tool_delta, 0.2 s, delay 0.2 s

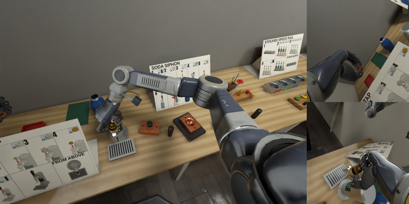R -176 509 305, 0 100 0, -72 0 -69, 21, tips 17 22 106, 17 72 108, 6 44 74, -10 40 66, -21 39 60. L -482 350 252, -21 94 27, -11 25 -96, 14, tips 15 -31 124, 23 -61 125, 6 -60 125, -10 -43 56, -22 -42 51. Base. Head -17 49. Camera 727, 0 75 66, 100 0 0

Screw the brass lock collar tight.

R500503499500500423492t500504500i500496499m500500500r500500500l500500499 L499500501500500500486t500490497i499506498m500504498r500500500l501501501 B500500500 E501500
